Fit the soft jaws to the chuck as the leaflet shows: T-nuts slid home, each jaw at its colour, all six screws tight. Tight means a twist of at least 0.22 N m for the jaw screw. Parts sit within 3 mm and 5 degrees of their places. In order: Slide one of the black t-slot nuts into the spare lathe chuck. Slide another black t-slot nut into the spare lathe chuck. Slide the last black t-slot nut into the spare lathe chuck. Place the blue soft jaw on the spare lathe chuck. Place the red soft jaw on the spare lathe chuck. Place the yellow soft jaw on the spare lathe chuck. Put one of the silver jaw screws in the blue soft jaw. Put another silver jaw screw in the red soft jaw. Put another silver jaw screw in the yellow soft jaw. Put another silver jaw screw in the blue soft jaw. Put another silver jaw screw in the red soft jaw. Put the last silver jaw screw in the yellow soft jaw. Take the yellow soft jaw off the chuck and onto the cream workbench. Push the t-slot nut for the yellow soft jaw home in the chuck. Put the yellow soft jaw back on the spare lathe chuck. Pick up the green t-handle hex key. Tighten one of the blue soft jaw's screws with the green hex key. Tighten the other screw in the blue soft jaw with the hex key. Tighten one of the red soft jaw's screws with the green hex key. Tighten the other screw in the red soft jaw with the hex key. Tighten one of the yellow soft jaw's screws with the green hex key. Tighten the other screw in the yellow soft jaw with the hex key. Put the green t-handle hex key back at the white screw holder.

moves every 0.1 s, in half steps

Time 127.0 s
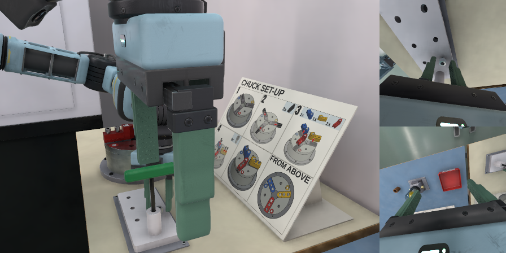C518 R498532306500600500463500593110e453473244 L483597395497598481599500486032e439530467

hold
hold
L500500500500500500492
hold
L500502500
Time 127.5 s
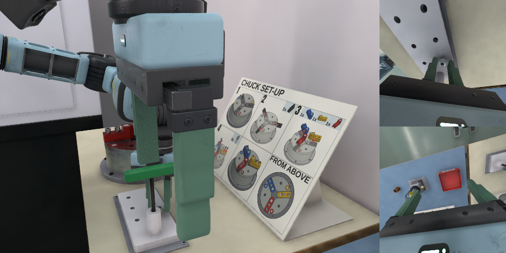C518 R498532306500600500463500593110e453473244 L483597395497598481599500486024e439530467

hold
L500500500500500500476
hold
hold
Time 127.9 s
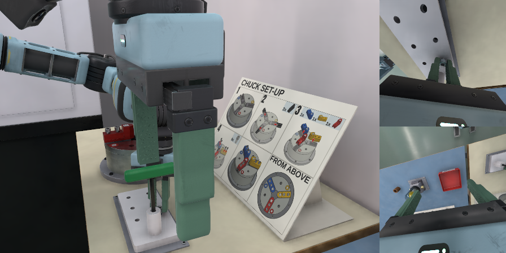C518 R498532306500600500463500593110e453473244 L483597395497598481599500486015e439530467

hold
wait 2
L500488500
L500472500
L500446500500502500500e506466509
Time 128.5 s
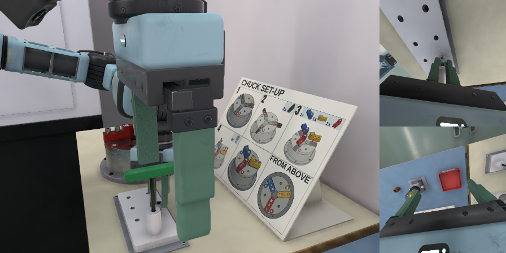C518 R498532306500600500463500593110e453473244 L483593396497598481599500486015e440529468

L499424506500508500500e506452513
L494404523504528497500
L491394544505550495500
L488394571507572495500
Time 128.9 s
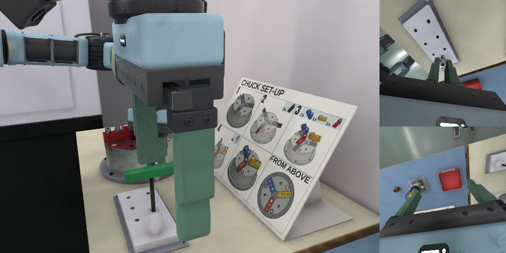C518 R498532306500600500463500593110e453473243 L482571403496599485591497459015e440516473

L484400596509588494500
L482418609508594497500
L481442613508596499500
L484468615506596501500
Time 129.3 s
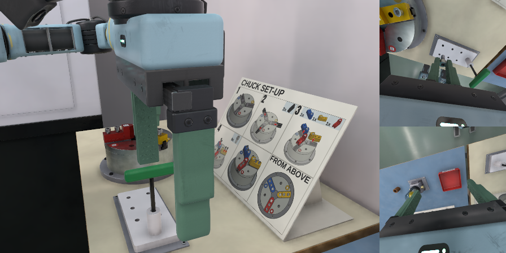C518 R498532306500600500463500593110e453473244 L478555427492600495542499409015e431506484

L484488615507594503500
L483498613505592505500
L484500608505590507500
L484500596504588510500
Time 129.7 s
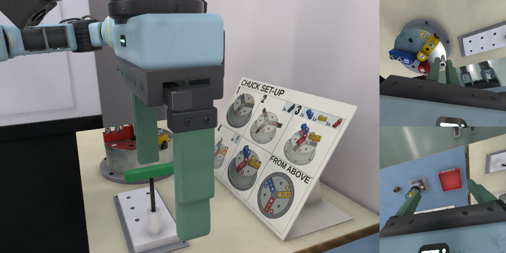C518 R498532306500600500463500593110e453473243 L475555451487599506473502404015e421505493

L488500581502582510500e469490522
L491506554501560508500
L495512529501536506500
L498528513501516504500
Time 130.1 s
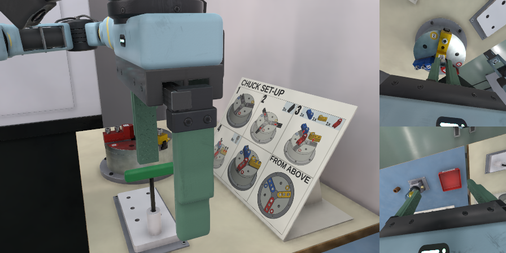C518 R498532306500600500463500593110e453473244 L473557461485598512438500421015e417504497

L501538504
L502534500
L502522500500500498500
L500512500
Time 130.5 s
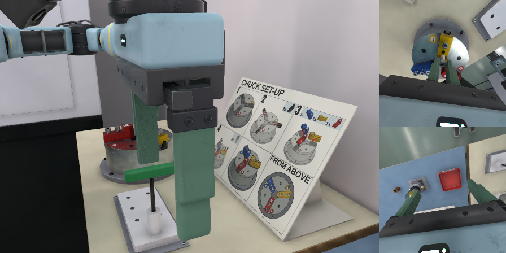C518 R498532306500600500463500593110e453473244 L473563462485598512438500422015e417507497

hold
hold
L500510500
L498520500
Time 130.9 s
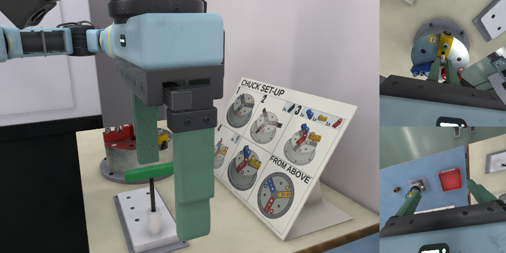C518 R498532306500600500463500593110e453473244 L473565462485598512438500422015e416508497

L498524502
L500522502
L500522500
L500522498
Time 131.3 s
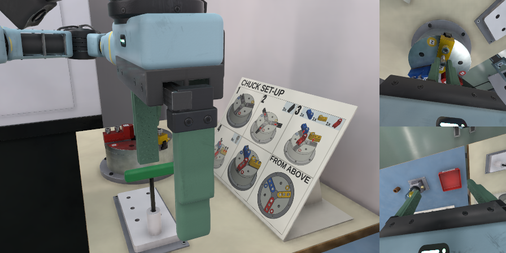C518 R498532306500600500463500593110e453473244 L473570462485598512438500422015e416510497

L500520500
L500516500
L500510500
hold
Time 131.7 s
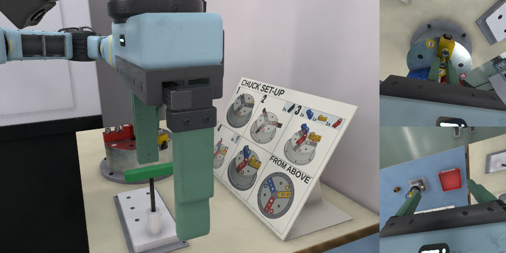C518 R497532306500600500463500593110e453473244 L473572462485598512438500422015e416512497

hold
hold
L500502500500500500519
L500500500500500500537
hold
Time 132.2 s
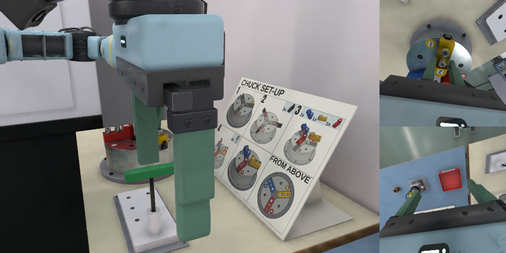C518 R498532306500600500463500593110e453473244 L473573462485598512438500422037e416512497

hold
hold
L500500500498500498500
L498502502492500491500
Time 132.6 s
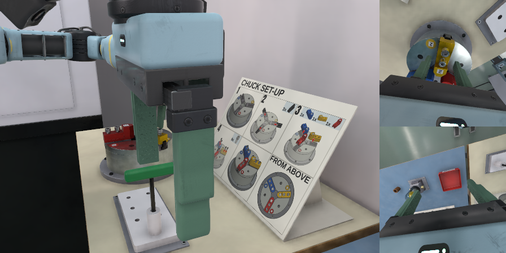C518 R498532306500600500463500593110e453473244 L473572462486598511438500422052e416512497

L496504503487500484500
L495506505487500482500
L495510505487500482500
L496518503490500490500
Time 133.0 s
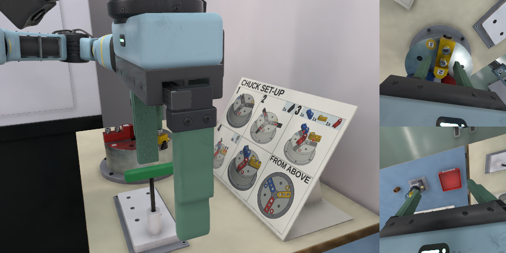C518 R497532306500600500463500593110e453473244 L472574463498600502438500422052e407514502

L500520502
L502518500
L500512500
hold
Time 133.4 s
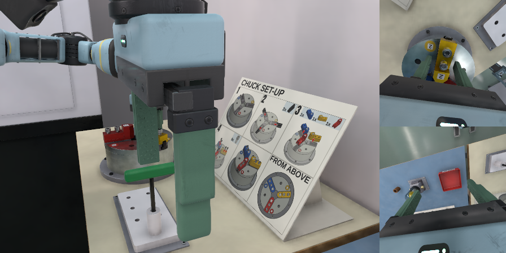C518 R498532306500600500463500593110e453473244 L472578463500600500438500422052e406515502

hold
L500500500500500498489
hold
hold
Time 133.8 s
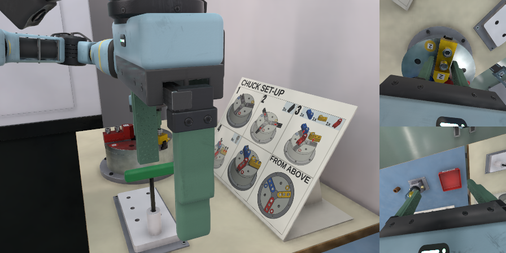C518 R498532306500600500463500593110e453473244 L472578463500600500438500422041e406516503

hold
L500502500500500500460
hold
hold
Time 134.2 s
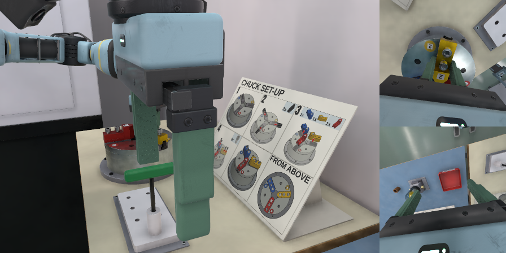C518 R498532306500600500463500593110e453473244 L472578463500600500438500422032e406516503

hold
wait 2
L500488500
L502476498
L509462492
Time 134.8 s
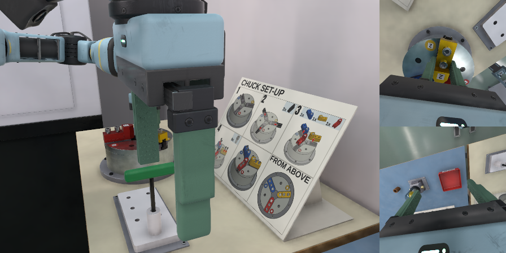C518 R498532306500600500463500593110e453473244 L472575463500600500438500422032e406515503

L515460483
L534472464
L552488446e564492462
L565496432e578494450
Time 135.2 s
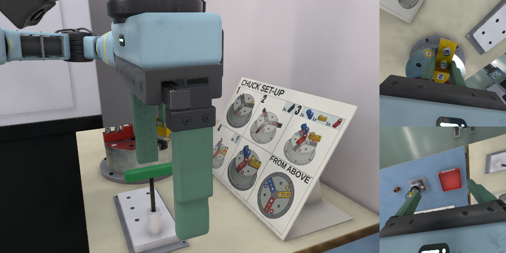C518 R497532306500600500463500593110e453473244 L479570455500600500438500422032e415512498

L572500424500500500500e581498439
L563510432
L552518446
L533546466
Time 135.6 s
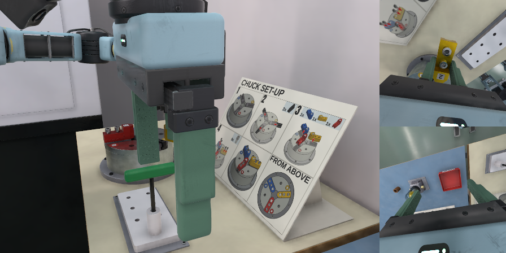C518 R498532306500600500463500593110e453473244 L493572440500600500438500422032e430513485

L518568485
L507582495
L502582500
L500570502
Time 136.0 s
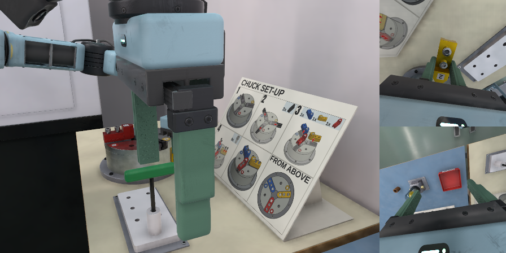C518 R498532306500600500463500593110e453473244 L495589438500600500438500422032e432522481

L498554500
L498534500
L500520500
L500508500
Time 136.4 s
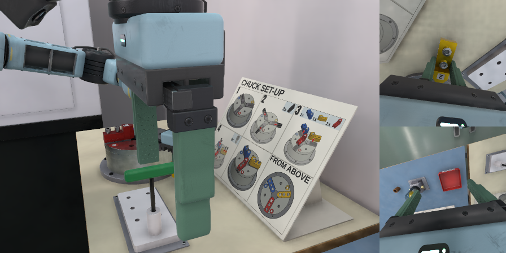C518 R498532306500600500463500593110e453473244 L495598438500600500438500422032e432526480

hold
hold
L500506500
L500514500
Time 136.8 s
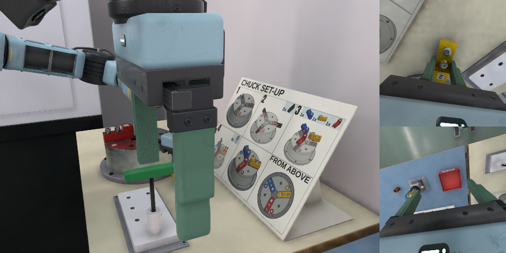C518 R498532306500600500463500593110e453473244 L495599438500600500438500422032e432527479

L500516500
L500512502
L500508500
L500506500
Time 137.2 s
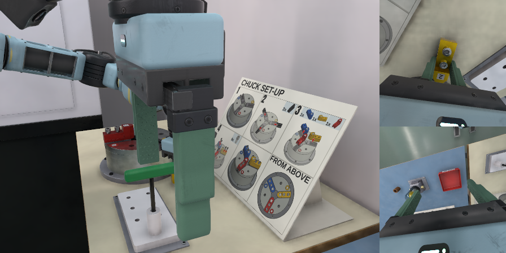C518 R498532306500600500463500593110e453473244 L495602438500600500438500422032e432528479

hold
hold
L500500500500500500515
L500500500500500500514
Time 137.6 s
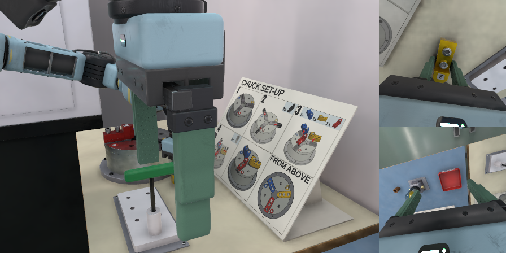C518 R498532306500600500463500593110e453473244 L495602438500600500438500422044e432529479

hold
L500496500
L500486500
L500472500
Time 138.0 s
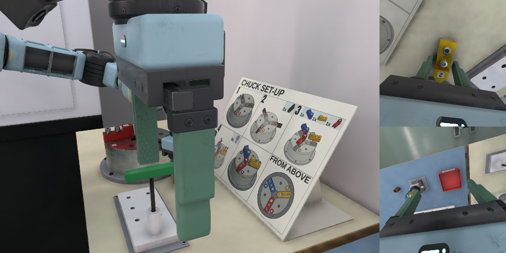C518 R498532306500600500463500593110e453473244 L495600438500600500438500422046e432528479

L498448500
L497424505500500500496
L486408515
L472404527500500502493
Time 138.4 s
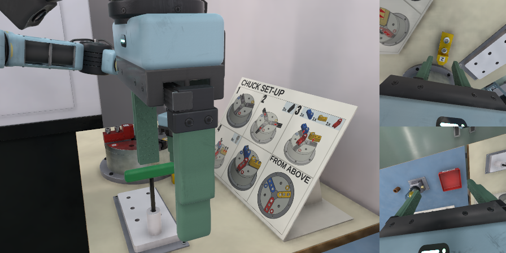C518 R498532306500600500463500593110e453473244 L493583441501600500438500422046e430520483

L456416548
L442438563
L440468563500500500495
L447490556
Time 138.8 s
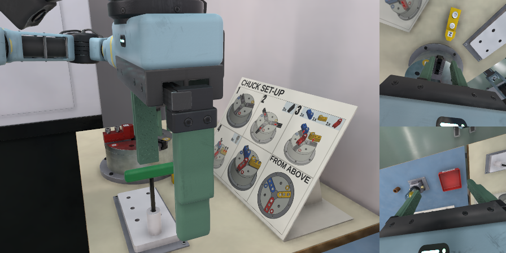C518 R497532306500600500463500593110e453473244 L481572454501600500438501422037e418514495

L463506541e457494530
L478512524
L490510510
L497504505
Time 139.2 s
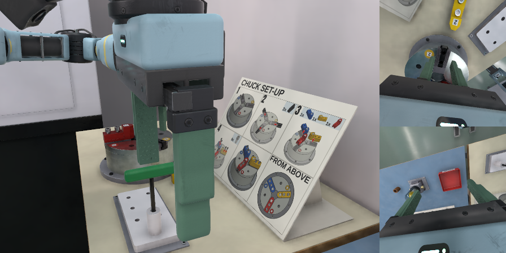C518 R498532306500600500463500593110e453473244 L477573458500600500438500422037e412513500

hold
hold
L502510500
L502520500
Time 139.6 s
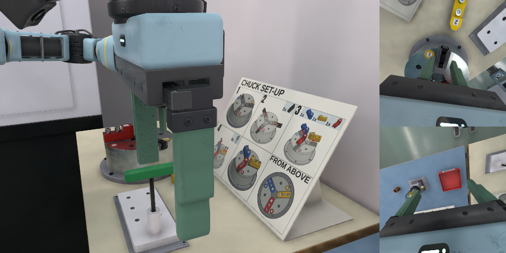C518 R498532306500600500463500593110e453473244 L477575458500600500438500422037e412514500

L500524500
L500522500
L500518500
L500514500
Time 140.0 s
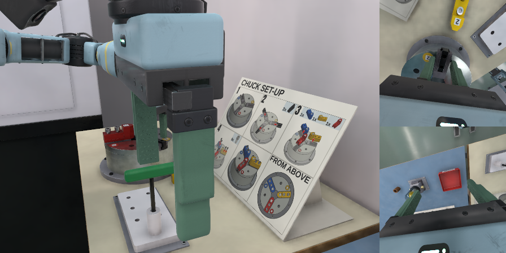C518 R498532306500600500463500593110e453473244 L477579458500600500438500422037e412516499

hold
hold
L500500500500500500485
hold
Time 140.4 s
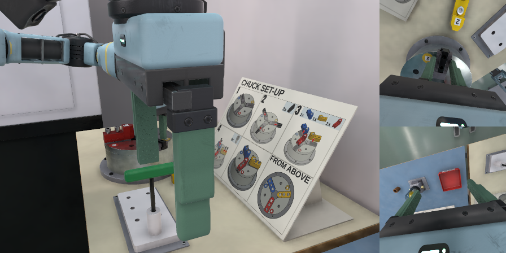C518 R498532306500600500463500593110e453473244 L477580458500600500438500422026e412516499

hold
hold
L500500500500500500478
hold
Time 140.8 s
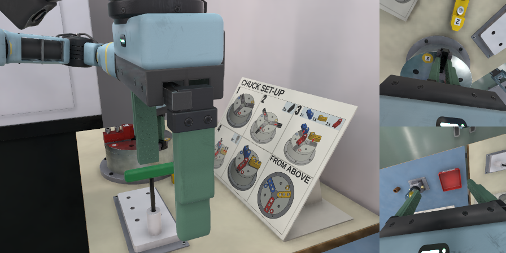C518 R498532306500600500463500593110e453473244 L477580458500600500438500422013e412516499

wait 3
L498500502
L495500505
L493500507
L493500507
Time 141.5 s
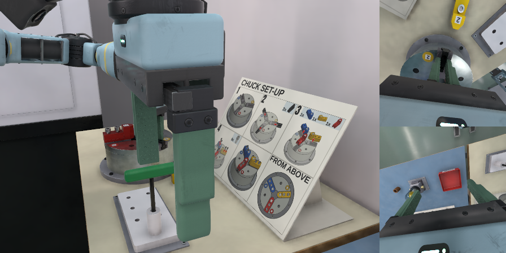C518 R498532306500600500463500593110e453473244 L476580459500600500438500422013e411516500

L495500505
L497500505
hold
hold
hold
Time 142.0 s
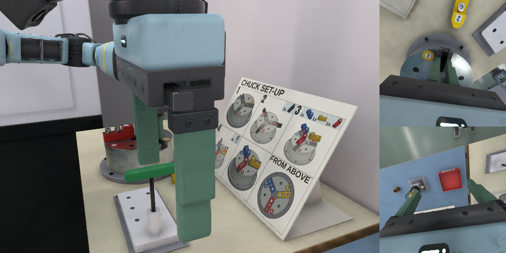C518 R498532306500600500463500593110e453473244 L476580460501600500438500422013e410516500

L498500502500500502514
L500500500
hold
L502496498
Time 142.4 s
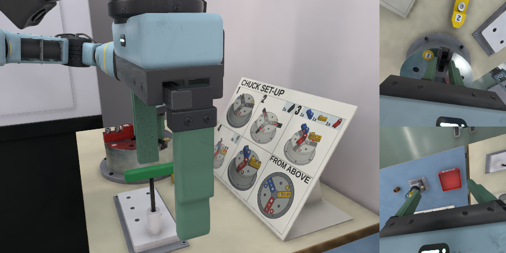C518 R498532306500600500463500593110e453473244 L475580460500600500438500422027e410516500

L500484500
L502472498500500500511
L510466488
L520468476500500500512
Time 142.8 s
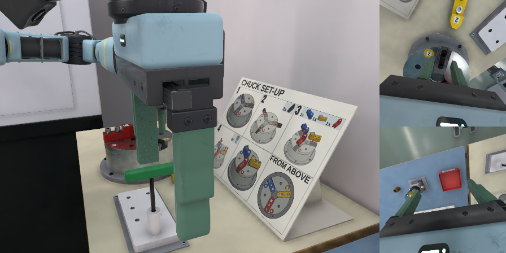C518 R497532306500600500463500593110e453473244 L476575459500600500438500422038e412514500

L541486456
L560510437500500500507
L567540429
L565560432
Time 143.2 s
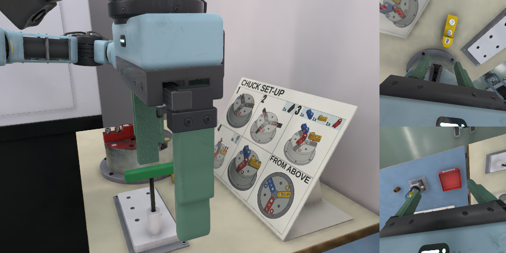C518 R498532306500600500463500593110e453473244 L488577446499600500438500422058e425516490

L548566449
L527560471
L512544488
L504526497
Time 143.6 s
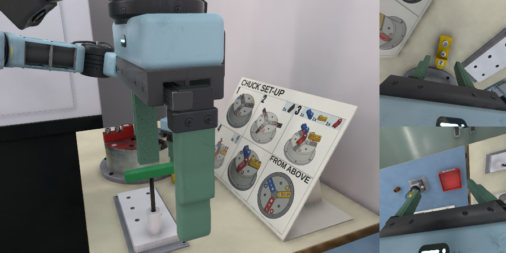C518 R498532306500600500463500593110e453473244 L495589438499600500438500422058e432523481

L500512500
L500504500
hold
hold
L500510500
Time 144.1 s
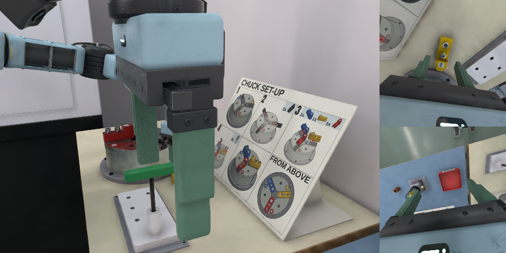C518 R498532306500600500463500593110e453473244 L495591438500600500438500422058e432523481

L500522500
L500534500
L500540502
L500538502
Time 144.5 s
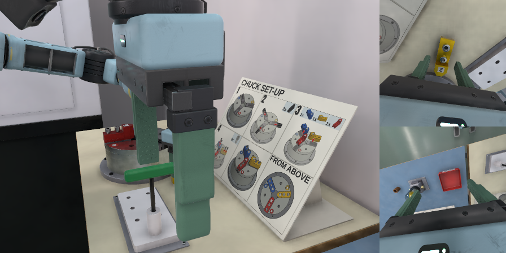C518 R498532306500600500463500593110e453473244 L495597438500600500438500422058e432527480

L500530500
L500520500
L500514500
hold
